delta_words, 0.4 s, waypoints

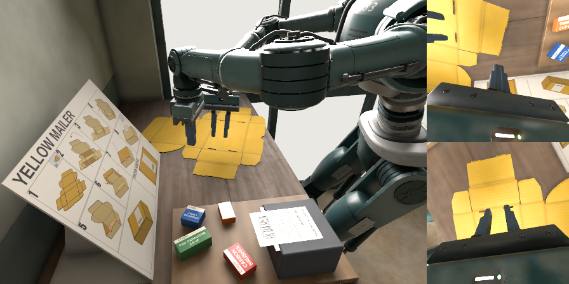R 9 417 715, -10 89 -45, -99 -2 17, 28. L -68 360 586, 0 100 0, -23 0 -97, 0. Base. Camera 1296, -1 53 85, 100 3 0

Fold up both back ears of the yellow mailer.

R left 1 up 6 away 92 tipaway 8 ccw 27 tipleft 5 close 28 L left 3 down 17 away 17 tipaway 0 B500500500
